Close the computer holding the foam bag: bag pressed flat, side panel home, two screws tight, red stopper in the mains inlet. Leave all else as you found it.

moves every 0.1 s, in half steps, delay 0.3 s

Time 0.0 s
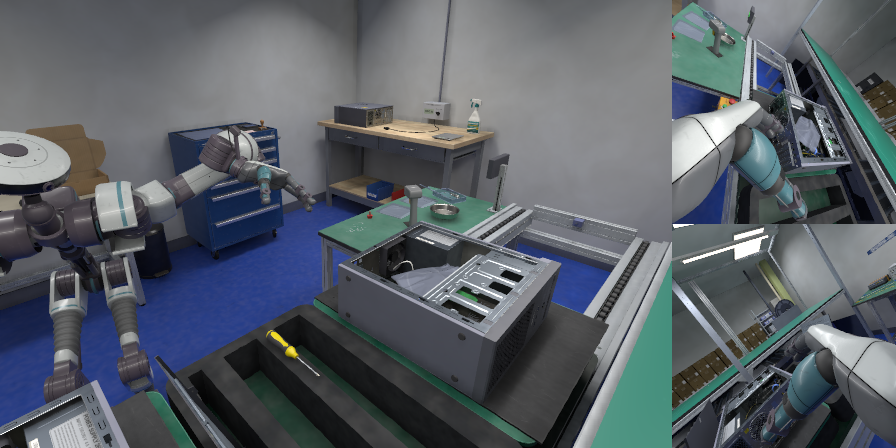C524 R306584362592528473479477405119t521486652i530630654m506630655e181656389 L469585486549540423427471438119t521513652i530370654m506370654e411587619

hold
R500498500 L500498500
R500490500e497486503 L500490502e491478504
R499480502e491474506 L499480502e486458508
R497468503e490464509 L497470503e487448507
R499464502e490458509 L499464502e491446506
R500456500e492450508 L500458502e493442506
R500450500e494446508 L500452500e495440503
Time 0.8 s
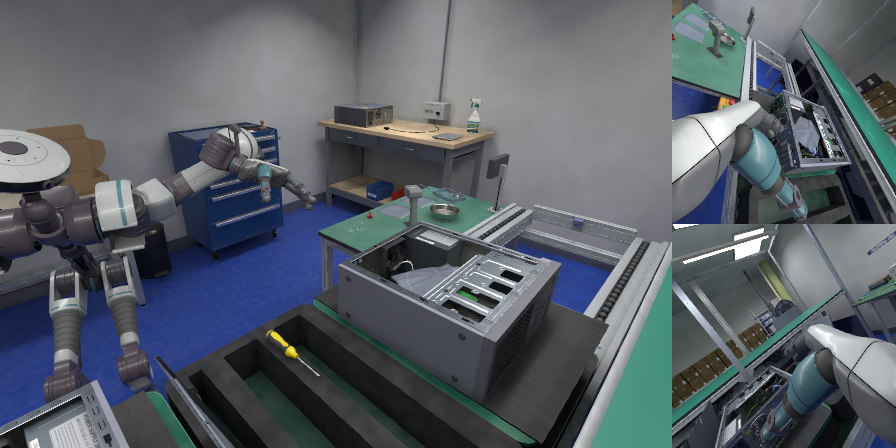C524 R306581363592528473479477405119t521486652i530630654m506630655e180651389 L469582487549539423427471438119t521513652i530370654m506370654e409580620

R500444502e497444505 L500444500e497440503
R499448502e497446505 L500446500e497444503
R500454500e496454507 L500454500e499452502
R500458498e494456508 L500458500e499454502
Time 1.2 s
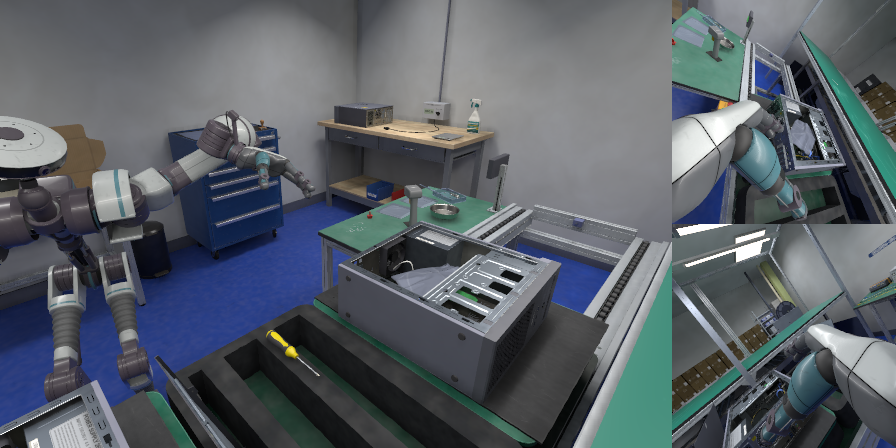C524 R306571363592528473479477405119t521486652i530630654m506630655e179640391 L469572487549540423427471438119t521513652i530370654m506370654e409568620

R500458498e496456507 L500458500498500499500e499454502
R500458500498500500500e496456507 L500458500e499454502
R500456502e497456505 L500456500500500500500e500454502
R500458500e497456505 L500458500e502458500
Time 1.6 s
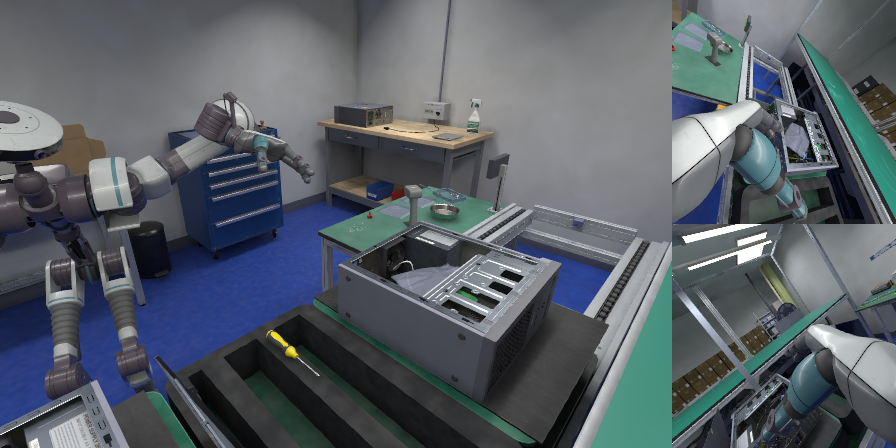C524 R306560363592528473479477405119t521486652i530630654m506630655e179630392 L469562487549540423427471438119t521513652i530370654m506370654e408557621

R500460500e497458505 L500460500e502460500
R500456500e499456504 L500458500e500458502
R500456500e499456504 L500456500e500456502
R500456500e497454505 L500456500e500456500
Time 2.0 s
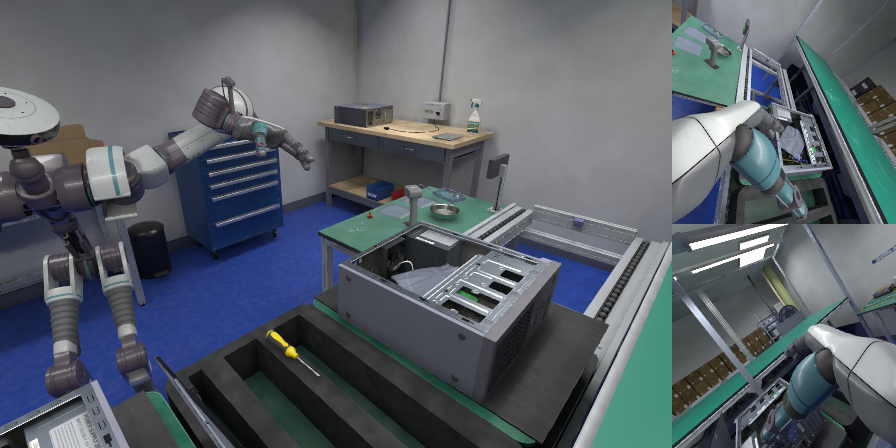C524 R306551363592528472479476405119t521486652i530630654m506630655e178621393 L469553487550539422427471439119t521513652i530370654m506370654e409548621

R500458500e497456505 L500458500e502460501
R500456500e497454505 L500456500e502458501
R500454500e497454505 L500454500e500456502
R498454500e497452505 L500454500e500456502
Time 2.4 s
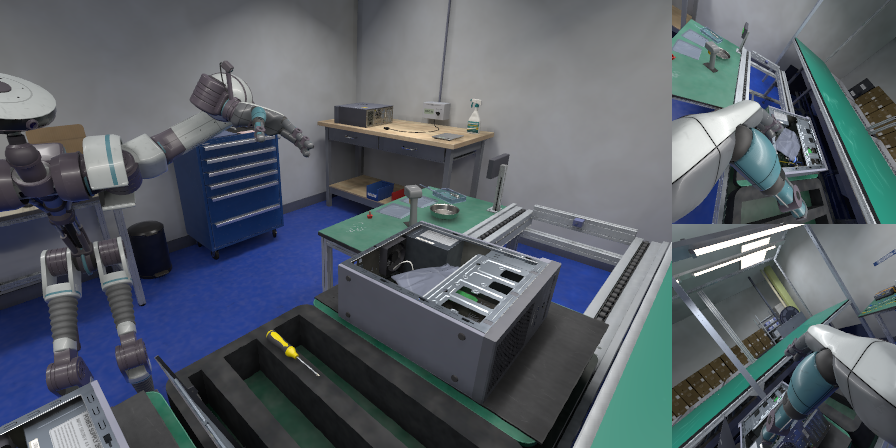C524 R306542363592528472479476405119t521486652i530630654m506630655e178611394 L469544487550539422427471438119t521513652i530370654m506370654e409539621

R498456500e497454505 L500456500e500458502
R500456500e497454505 L500456500e500458502
R500458500e498456507 L500458502e502460501
R500456500500500498500e496454507 L500456502e502458501
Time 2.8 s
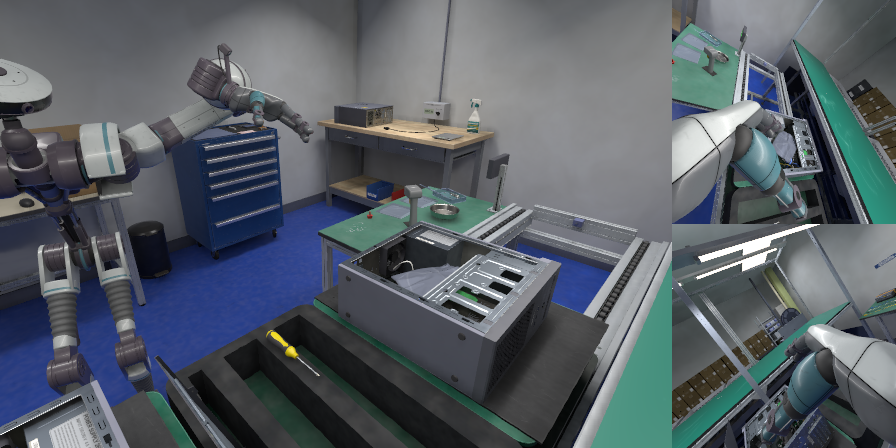C524 R306532363592528472479476405119t521486652i530630654m506630655e177601395 L469534487549539422427471439119t521513652i530370654m506370654e409530621

R500458500e494456508 L500460500e502458501
R500462500e496456507 L500462500e502460501
R500462500e496456509 L500462500e504462501
R500460500e496454509 L500460500e504458501
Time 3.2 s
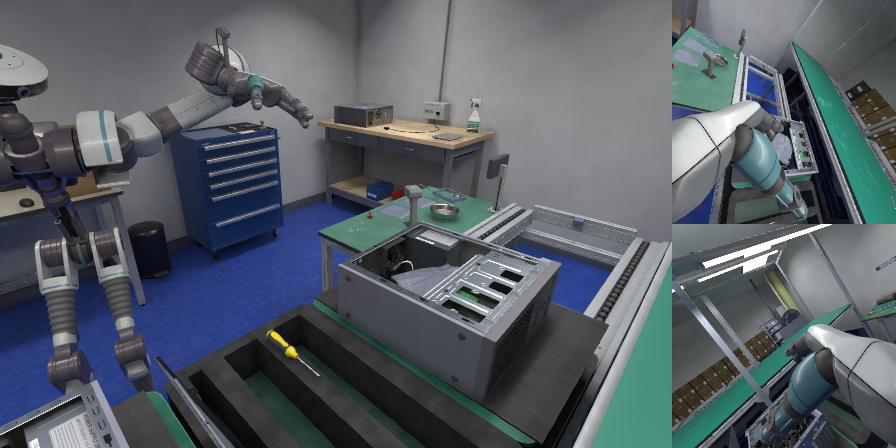C524 R306523363592527472479476405119t521486652i530630654m506630655e177592396 L469525487550539422427471439119t521513652i530370654m506370654e410521621

R500462500e495456512 L500462498e504458501
R500472500e491460515 L500472498e506462500
R500482498502500501500e488466518 L500482498e509466502
R501494496e493478514 L501492498e504474501
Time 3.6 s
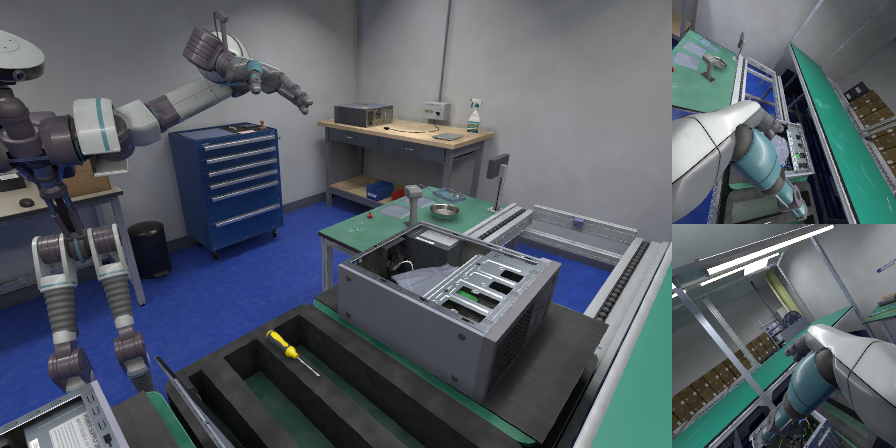C524 R306515363592527472479476405119t521486652i530630654m506630655e175583398 L469517487550539422427471439119t521513652i530370654m506370654e411512621

R503502495 L501500498e501486498
Le499496496
R500496500 L500496498500500500500
hold
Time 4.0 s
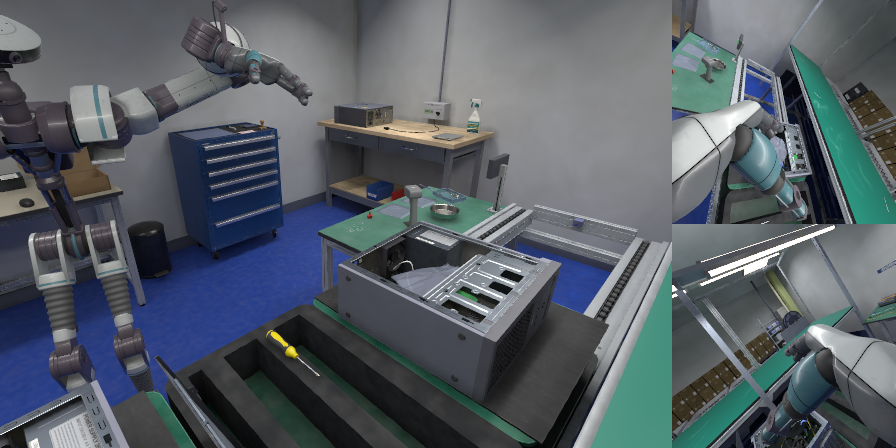C524 R306512363592528473479477405119t521486652i530630654m506630655e174578401 L469514487550539422427471439119t521514652i530370654m506370654e412507621

hold
hold
L500500500500500502500
L499504496499502504500
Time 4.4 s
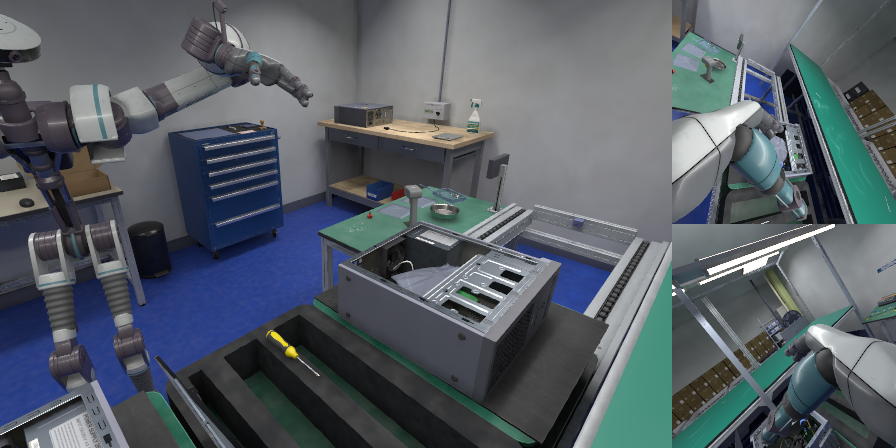C524 R306513362592528473479477405119t521486652i530630654m506630655e174578401 L469514486549539423427471438119t521514652i530370654m506370654e412507621

L496508491498504507500
L490514486494504510500e502504500
L487518483493506512500e503504497
L484522477492508517500e505506497
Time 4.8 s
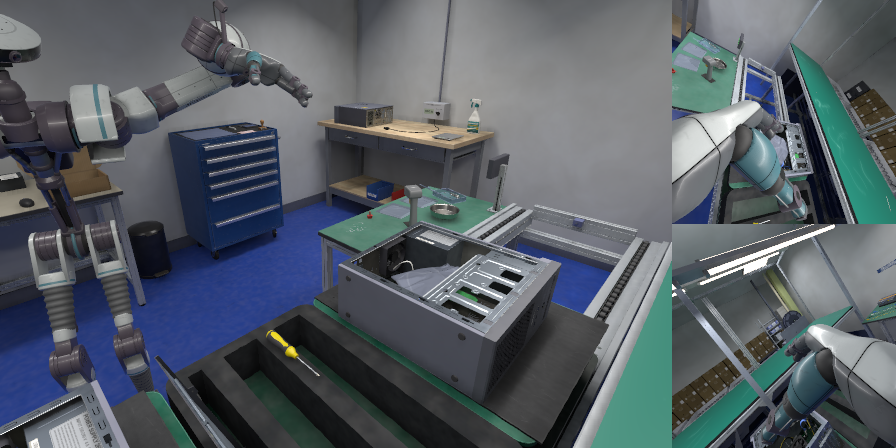C524 R306513362592528473479477405119t521486652i530630654m506630655e174578401 L469515486548540422427469439119t521514652i530370654m506370654e412508621

L481524474490510519500e507510496
L477530469489510521500e509512496
L472530464486512526500e509514494
L465532460485514531500e511516493
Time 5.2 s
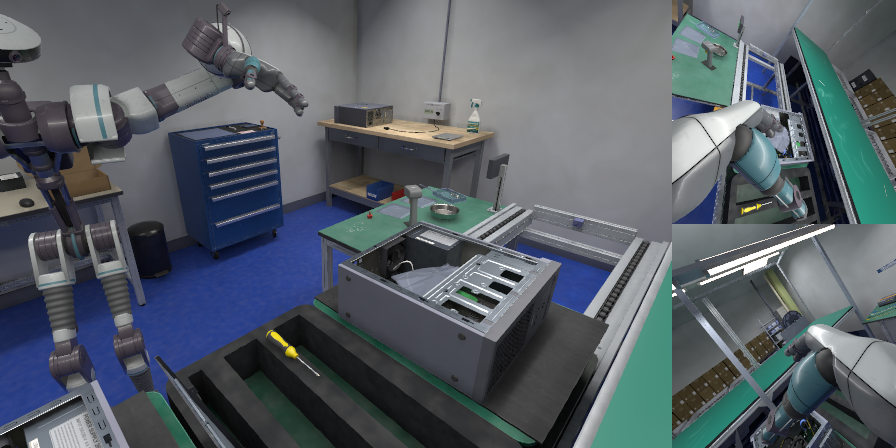C524 R306512362592528473479477405119t521486652i530630654m506630655e174578401 L465519481540540418428459445119t521514652i530370654m506370654e414509620

L460532457484514533500e513518493
L456528456480514536500e513518493
L451528453479514540500e514520490
L444522450476514543500e514522490
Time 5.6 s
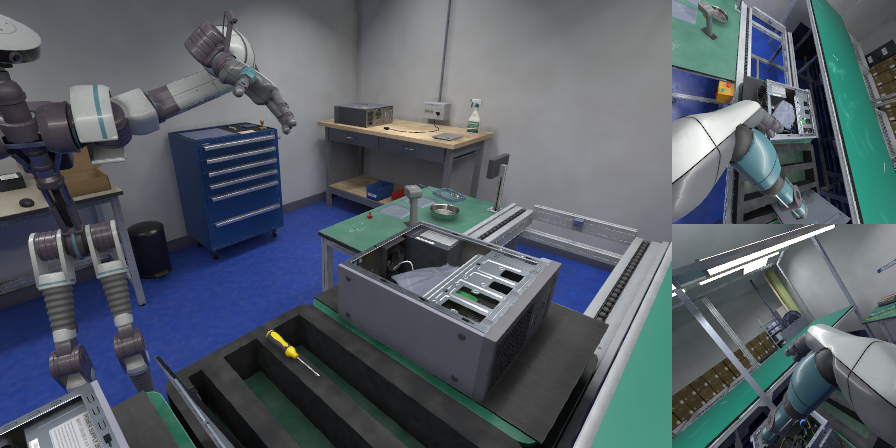C524 R306512362592528473479477405119t521486652i530630654m506630655e174578401 L458526473525538411433440456119t521514652i530370654m506370654e416512618

L441516447475514546500e515524488
L439506448473512548500e517526487
L437500448472512553500e518528483
L435490449471510557500e519530485
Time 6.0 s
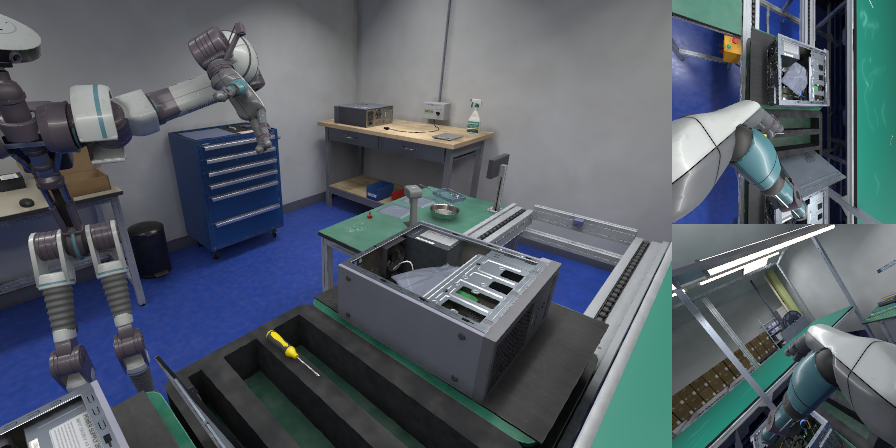C524 R306512362592528473479477405119t521486652i530630654m506630655e174578401 L447531462507527404452417473119t521514652i530370654m506370654e419517616

L438484450470510559500e518532483
L442474451468508562500e519534479
L449466453469506566500e520536480
L456460456470504568500e520536474
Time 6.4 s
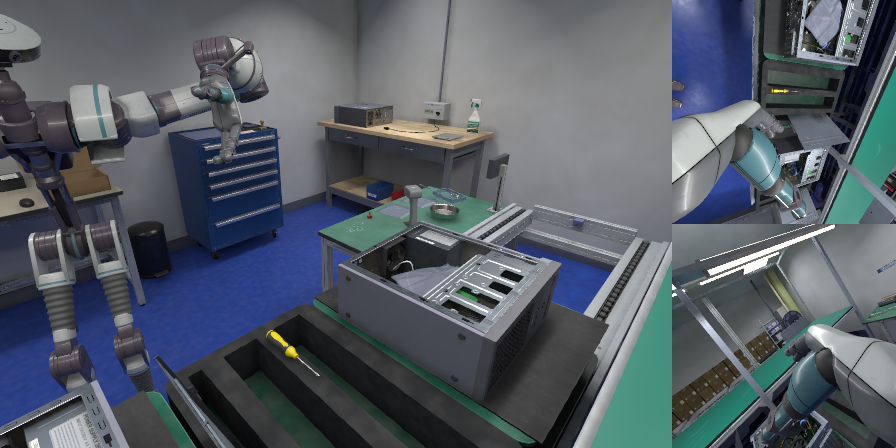C524 R306512362592528473479477405119t521486652i530630654m506630655e174578401 L433529451493506400487401494119t521514652i530370654m506370654e423523612

L464454458470502570500e520538474
L475452459473500573500e520534472
L488450462476498574500
L499452463478496576500
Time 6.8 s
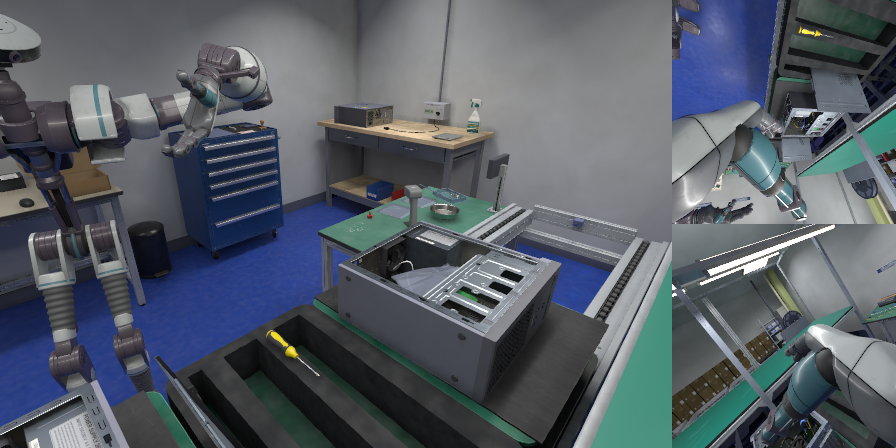C524 R306512362592528473479477405119t521486652i530630654m506630655e174578401 L422521441494481402534407516119t521514652i530370654m506370654e428531607

L509456465481494577500
L520464466483492579500
L530472465485492578500
L537482466489492579500
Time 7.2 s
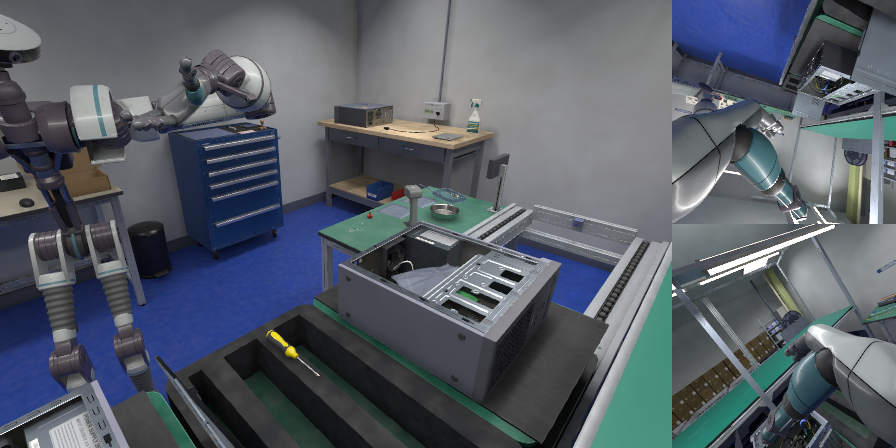C524 R306512362592528473479477405119t521486652i530630654m506630655e174578401 L421510433512466407576442531119t521514652i530370654m506370654e432538601

L542494464493490578500
L544504464497490577500
L546518463501490576500
L546528463504488573500
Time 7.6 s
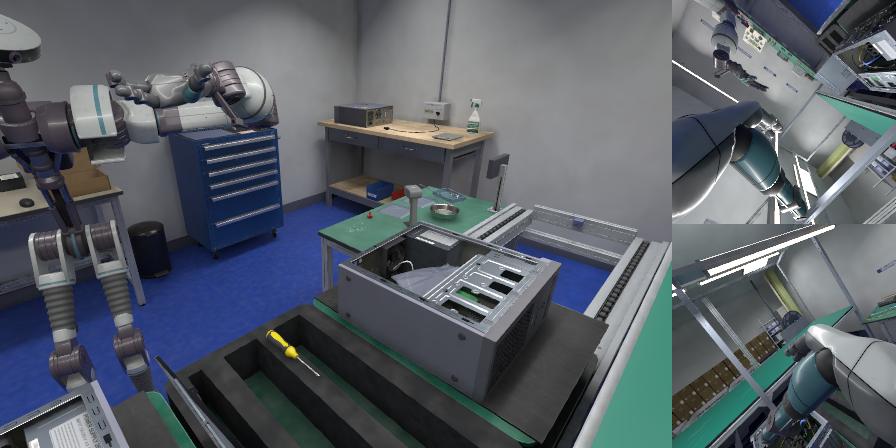C524 R306512362592528473479477405119t521486652i530630654m506630655e174578401 L429506427536473411592496539119t521514652i530370654m506370654e435545594

L545536466508486570500e511530462
L542544471509486568500e509530465
L542560473516486568500e508526467
L539560475518486561500
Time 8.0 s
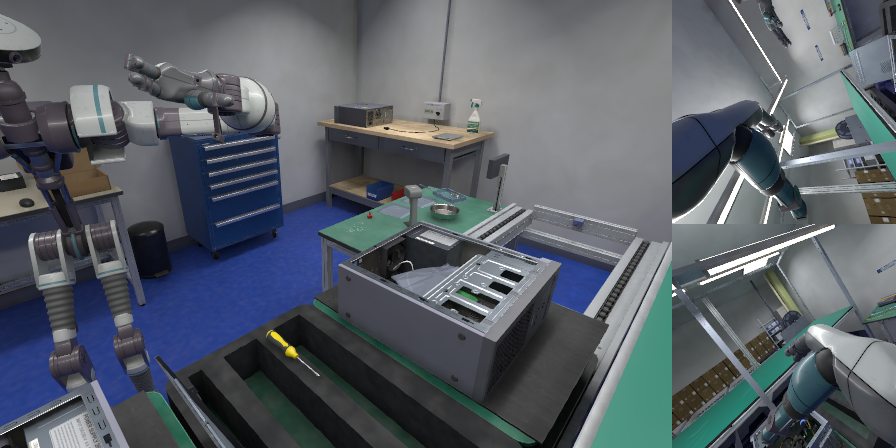C524 R307512362592528473479477405119t521486652i530630654m506630655e174578401 L440511420552499414578542547119t521514652i530370654m506370654e437550587

L530560482518486553500
L524566488521488548500
L517566494524490545500
L510562498526490543500e504510483
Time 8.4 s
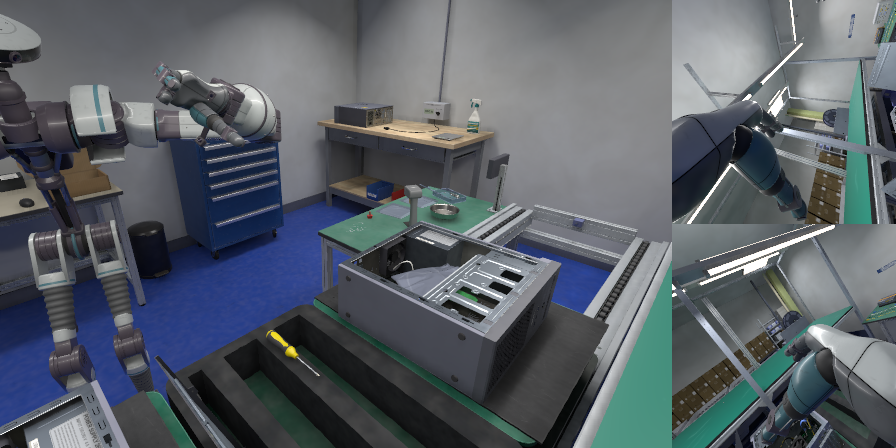C524 R306512362592528473479477405119t521486652i530630654m506630655e174578401 L448524415552533421547566559119t521514652i530370654m506370654e439555581

L502564501525492539500
L497562503525494535500
L491556504525496533500
L483552506524498531500
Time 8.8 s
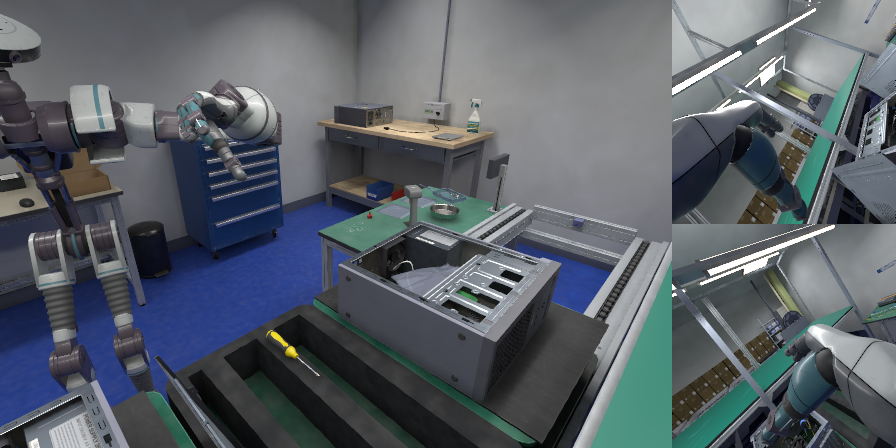C524 R306512362592528473479477405119t521486652i530630654m506630655e174578401 L451539414542561433519566572119t521514652i530370654m506370654e440556578

L480546509524500529500
L478540510521502526500
L478534510521502524500
L478532510518502520500
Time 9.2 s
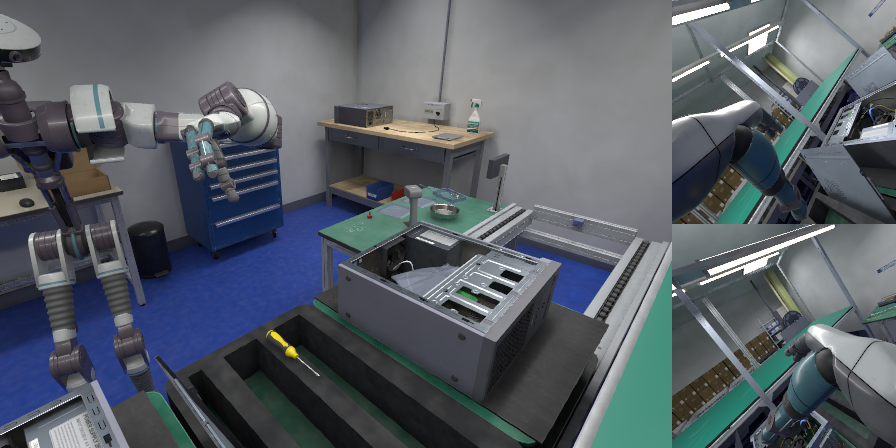C524 R306512362592528473479477405119t521486652i530630654m506630655e174578401 L448553416527580446503555583119t521514652i530370654m506370654e440557575

L478526510515502517500
L482522511514504515500
L484516508512504513500
L487512505509502510500
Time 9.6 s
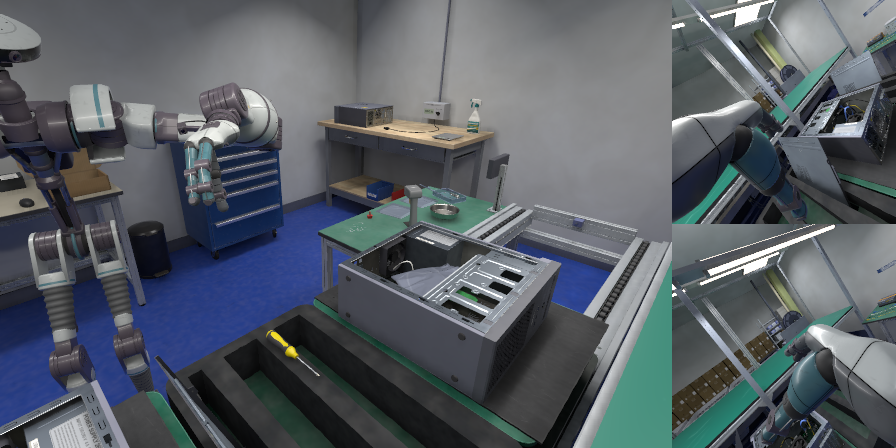C524 R306512362592528473479477405119t521486652i530630654m506630655e174578401 L443560418512590458496543590119t521514652i530370654m506370654e440558573

L489508505508502506500
L493506504505502505500
hold
hold
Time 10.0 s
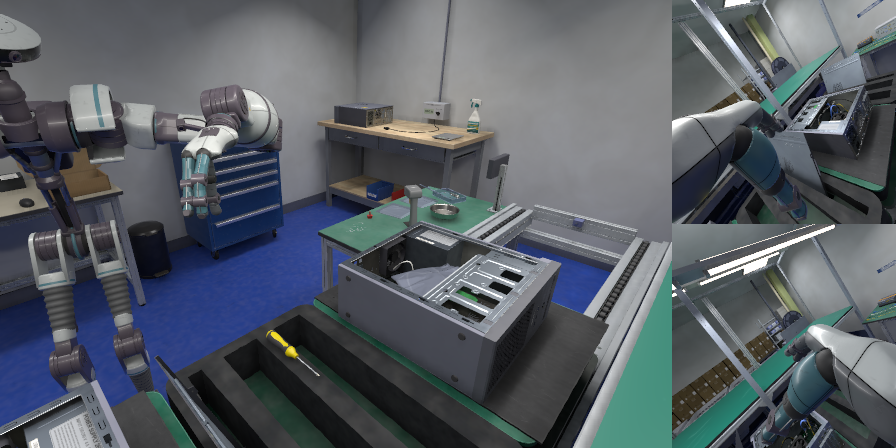C524 R306512362592528473479477405119t521486652i530630654m506630655e174578401 L439564420503594465495535593119t521514652i530370654m506370654e441559571

hold
Lm500501500
Li497500500m500518500
Li495500500m501557481
Li493500499m502567457
Li494500499m502552443
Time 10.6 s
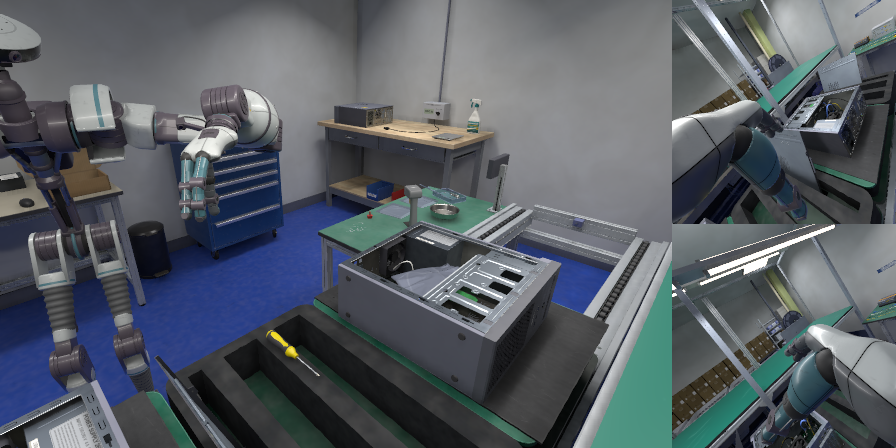C524 R306512362592528473479477405119t521486652i530630654m506630655e174578401 L438564421502594466495534594119t521514652i530370654m506371654e441559571

Lm502522457
hold
hold
hold
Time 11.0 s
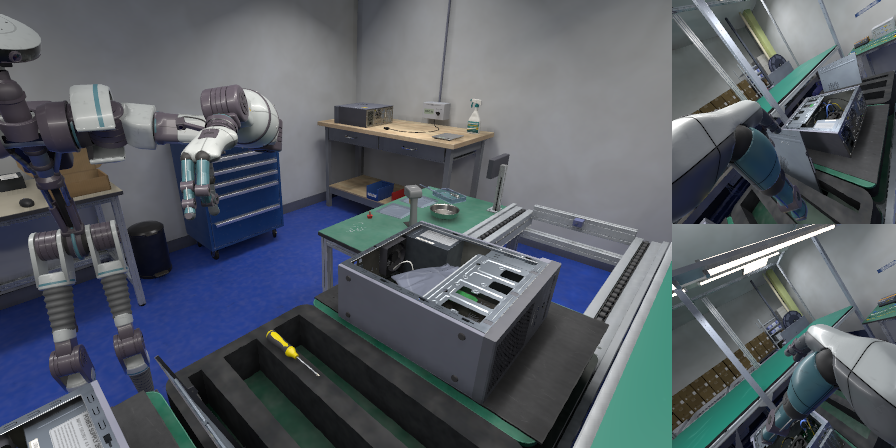C524 R306512362592528473479477405119t521486652i530630654m506630655e174578401 L438564421502594466495534594086t521514652i522371653m508443605e441559571

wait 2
R500500502
R503502503503498497500
R508502506507496494500
R510502508508492492500e496500501
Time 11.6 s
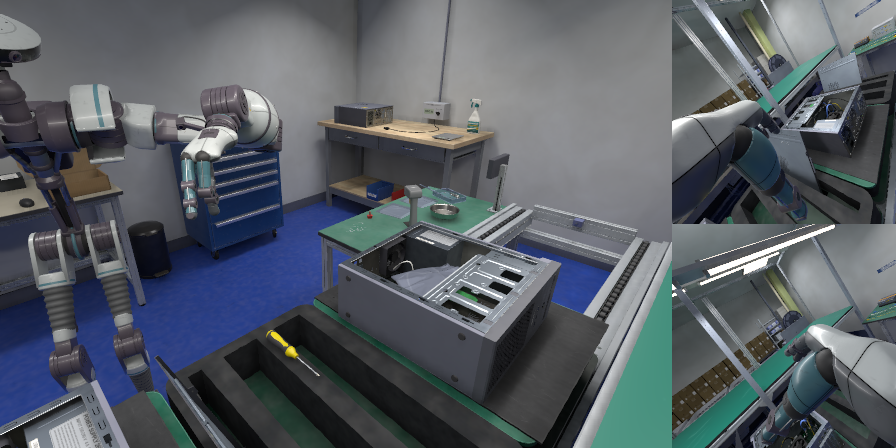C524 R306512362592528473479477405119t521486652i530630654m506630655e174578401 L438564421502594466495534594085t522514652i521371653m508446593e441559571

R512504513512490489500e491498504 Le500494502
R513504517516488483500e489502505
R516502521520484480500e491504506
R518506522524482479500e491506506
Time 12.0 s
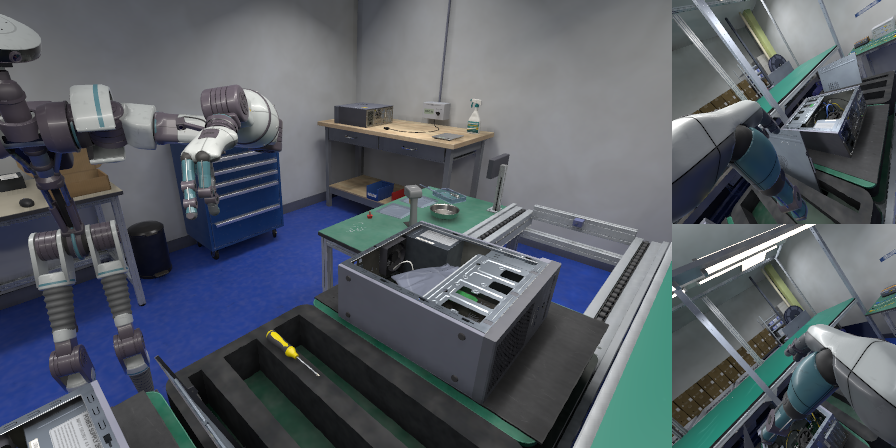C524 R309513365595523480483486402119t521486652i530630654m506630655e173579401 L438564420502594466495534594085t522514652i521371653m508446593e441559571

R517502525527482477500e489504507 L500498500
R518504528532480473500e488506509
R517500533536478470500e486506510
R515498533541476467500e485506512
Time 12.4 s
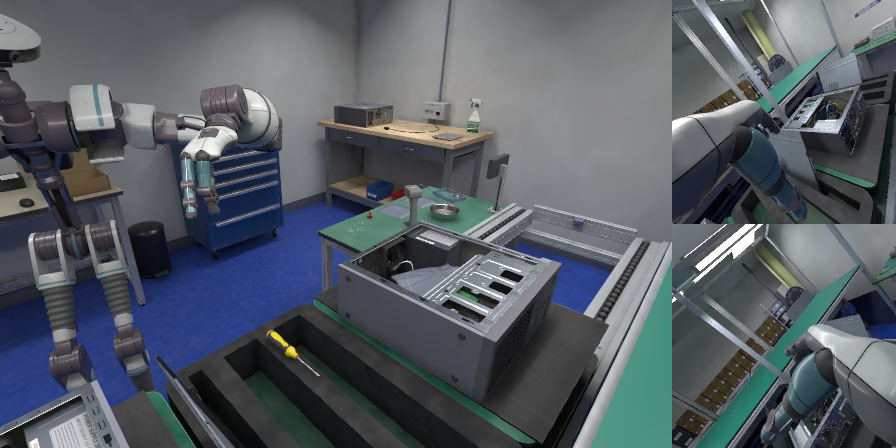C524 R312513370599511494493503400119t521486652i530630654m506630655e172580402 L438564421502594466495534594085t522514652i521371653m508446593e441558571

R513498534547474465500e485508512
R509492535551472464500e485508512
R505490534556472463500e483506513
R500486531562472461500e481506515
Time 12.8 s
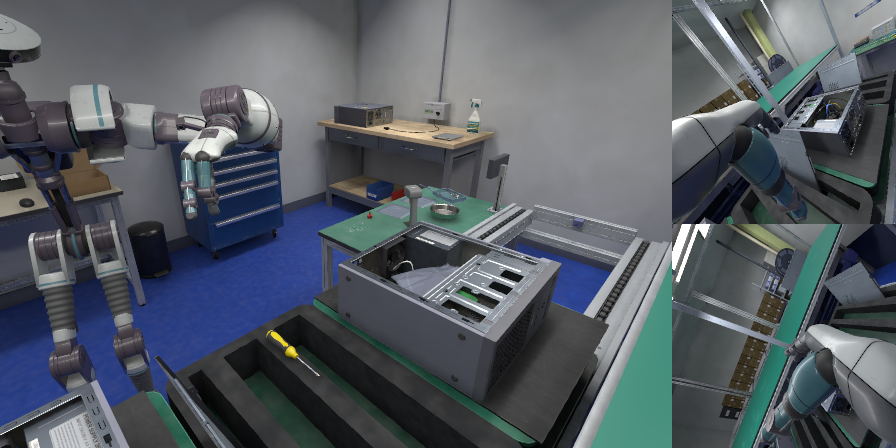C524 R316512378599487510514532406119t521486652i530630654m506630654e169581405 L438564421502594466495534594085t522514652i521371653m508446593e441558571

R495482528568470460500e481506515
R491480523572468459500e479506516
R486480516576468460500e479506516
R480476509580468459500e479504516
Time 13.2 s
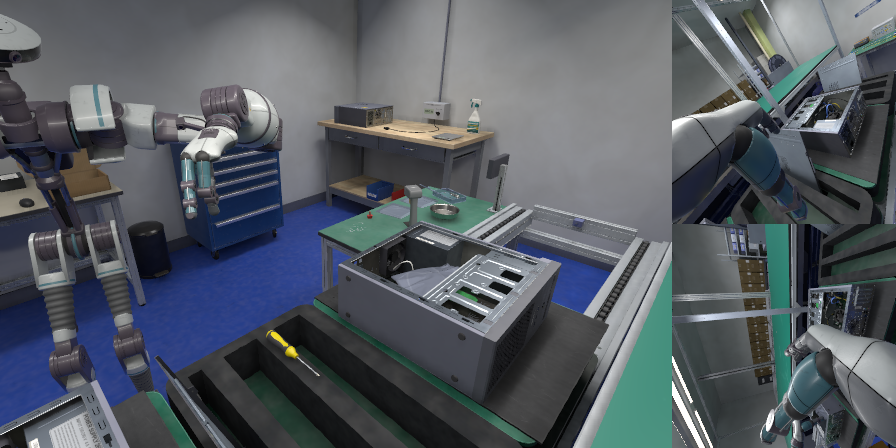C524 R316507385587454516544561434119t521486652i530630654m506630654e166583407 L438564421502594466495534594085t522514652i521371653m508446593e441558571

R476478502584468458500e478504518
R472478495588466459500e478504518
R469480485590464458500e480504518
R467486476592464456500e480506518
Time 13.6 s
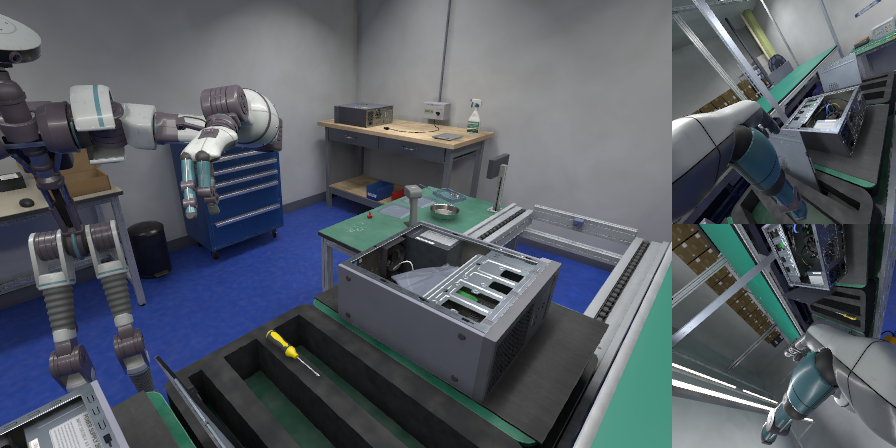C524 R311501386567425496574566487119t521486652i530630654m506630654e162584411 L438564421502594466495534594085t522514652i521371653m508446593e441558571

R462488466594466455500e482508517
R461492461595464453500e484510519
R459500455597464450500e486512518
R458506449594464449500e486512518
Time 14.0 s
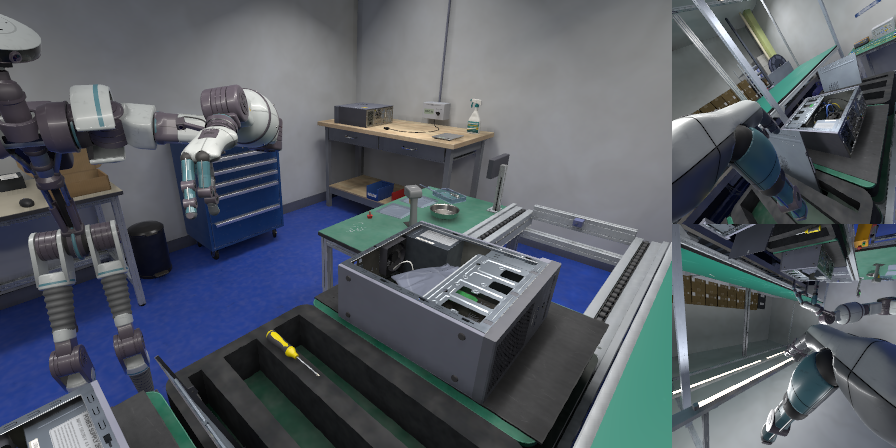C524 R303498379547423457586529543119t521486652i530630654m506630654e157584414 L438564421502594466495534594085t522514652i521371653m508446593e441558571

R453516438600464445500e484512519
R452522434597468444500e484508517
R451530432593472443500e484504517
R450538432588474440500e484502517
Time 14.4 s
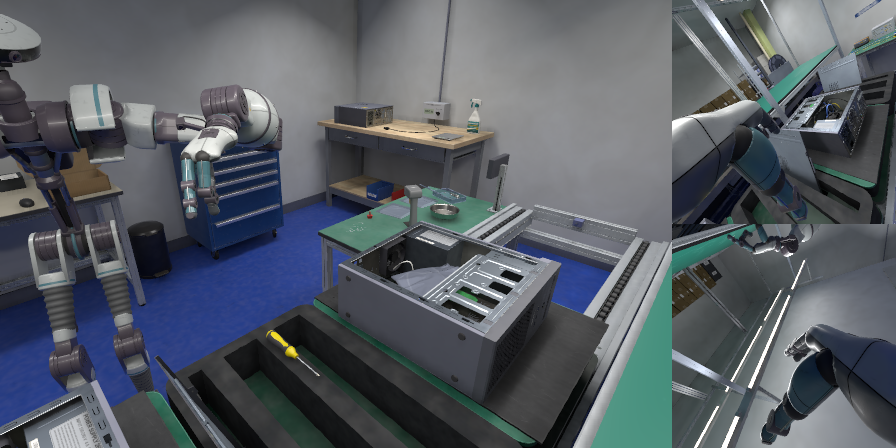C524 R293500367541452422569460561119t521486652i530630654m506630654e153585418 L438564421502594466495534594085t522514652i521371653m508446593e441558571

R448546433585478439500e482504519
R448556433583482437500e484502517
R448562435581488436500e485498514
R447570437577494437500e485498514
